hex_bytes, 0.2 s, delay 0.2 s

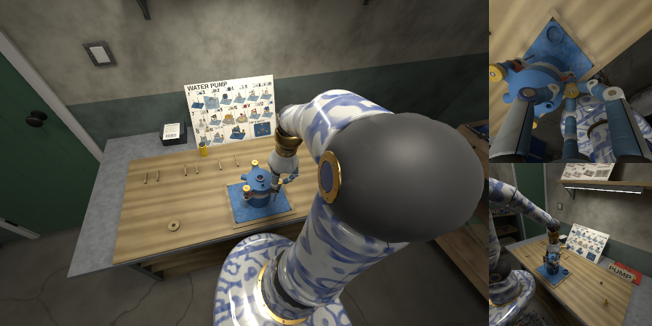R 115 536 371, 1 100 1, 50 0 -87, 21, tips 0 -18 147, 18 10 147, -14 9 146. Base. Camera 704, 0 77 64, 100 0 0

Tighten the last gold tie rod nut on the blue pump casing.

7F780B7FE8097FE3BFCDC8007E480081D8138027E481C803800800800
